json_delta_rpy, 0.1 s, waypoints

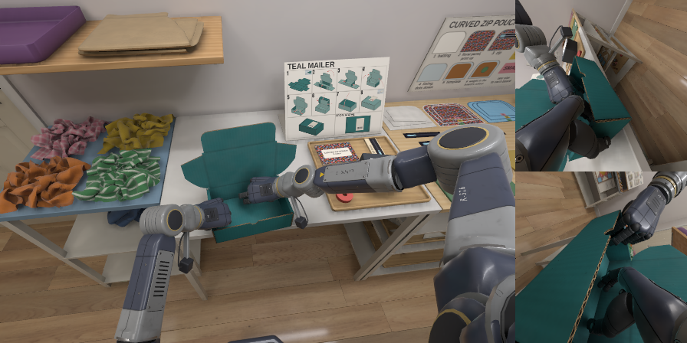R 561 -66 842, 54 3 -84, -4 100 1, 59, tips 15 10 125, 24 84 125, 6 84 125, -10 40 66, -21 39 60. L 480 70 854, 46 14 -88, -17 98 6, 6, tips 14 -29 125, 24 -49 125, 6 -50 124, -10 -43 56, -22 -42 51. Base. Head -7 49. Camera 111 -10 1488, 65 -8 -75, -12 -99 0

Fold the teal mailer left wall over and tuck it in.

{"right": {"position": {"x": 9.3, "y": 0.4, "z": -3.3}, "rotation": {"roll": 0.2, "pitch": -6.1, "yaw": -0.7}, "thumb": {"thumb_x": 0.0, "thumb_y": -0.3, "thumb_z": 0.0}, "index": {"index_x": 0.3, "index_y": 0.4, "index_z": 0.1}, "middle": {"middle_x": -0.1, "middle_y": -1.0, "middle_z": -0.4}, "ring": {"ring_x": -0.1, "ring_y": 0.1, "ring_z": -0.7}, "little": {"little_x": 0.3, "little_y": 0.0, "little_z": 0.0}}, "left": {"position": {"x": 0.8, "y": -0.1, "z": -0.7}, "rotation": {"roll": 0.0, "pitch": 0.1, "yaw": 0.0}, "grip": 0.00, "thumb": {"thumb_x": 0.8, "thumb_y": -9.8, "thumb_z": -2.2}, "index": {"index_x": -1.6, "index_y": 6.2, "index_z": -1.4}, "middle": {"middle_x": -0.5, "middle_y": 2.6, "middle_z": -1.4}, "ring": {"ring_x": -0.1, "ring_y": 0.0, "ring_z": 0.1}, "little": {"little_x": 0.8, "little_y": 0.8, "little_z": 0.7}}, "base": {"forward": -0.1, "left": -0.2, "turn_left": 0.0}, "head": {"pan": 0.1, "tilt": -0.1}}
